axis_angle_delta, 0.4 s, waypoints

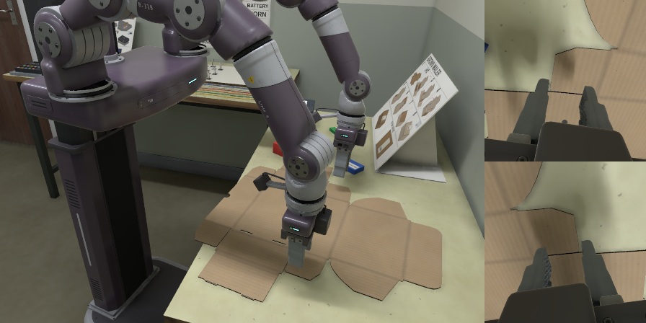R 535 -170 57, -1 12 -99, 0 -99 -12, 36. L 537 175 60, 0 -11 -99, -1 -99 11, 36. Base. Camera 659 -697 549, -37 79 -49, 90 43 1

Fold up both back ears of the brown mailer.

right position: 0.6 0.0 -0.4; rotation: -0.03 0.00 1.00 0.3
left position: 0.3 0.2 -0.4; rotation: 0.29 -0.63 0.72 0.3
base: 0.0 0.0 0.0
